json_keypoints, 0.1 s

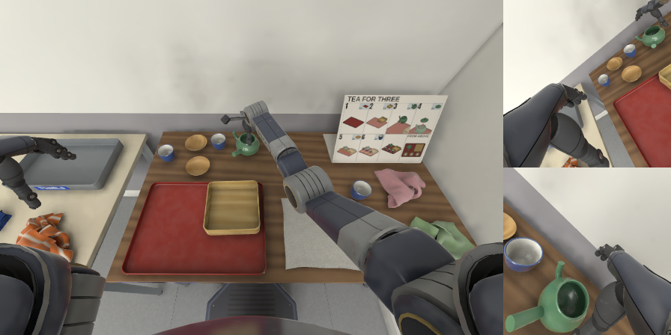R 726 23 129, 8 2 -100, 98 18 8, 96, tips 15 -36 106, 21 130 107, 4 130 108, -13 131 105, -30 123 86. L 320 419 386, 0 0 -100, -100 0 0, 96, tips 15 12 123, 21 -106 124, 4 -106 125, -13 -107 122, -28 -104 102. Base. Head 0 54. Camera 106 2 722, 58 0 -82, 0 -100 0
{"right": {"points": [716.2, 21.5, 248.8, 668.8, 13.2, 124.5, 782.6, 33.7, 133.8], "thumb": [14.9, -36.5, 106.4], "index": [21.2, 129.6, 106.9], "middle": [4.1, 130.2, 107.8], "ring": [-12.8, 130.6, 104.8], "little": [-30.0, 122.9, 86.0]}, "left": {"points": [320.0, 419.2, 506.4, 261.8, 419.0, 386.5, 377.8, 419.1, 386.3], "thumb": [15.1, 12.1, 123.1], "index": [21.1, -105.7, 124.2], "middle": [4.0, -106.2, 125.3], "ring": [-12.5, -106.9, 121.6], "little": [-28.1, -104.4, 102.2]}, "base": [0.0, 0.0, 0.000], "head": [-0.002, 0.951]}

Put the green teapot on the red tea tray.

{"right": {"points": [716.6, 21.5, 244.5, 669.1, 13.3, 120.2, 782.9, 33.8, 129.5], "thumb": [14.2, -36.6, 106.3], "index": [21.3, 129.6, 107.1], "middle": [4.1, 129.9, 108.5], "ring": [-12.7, 130.4, 104.8], "little": [-30.6, 125.0, 83.1]}, "left": {"points": [320.3, 419.0, 502.6, 262.0, 418.7, 382.8, 378.0, 418.7, 382.5]}, "base": [-0.1, 0.1, 0.000]}
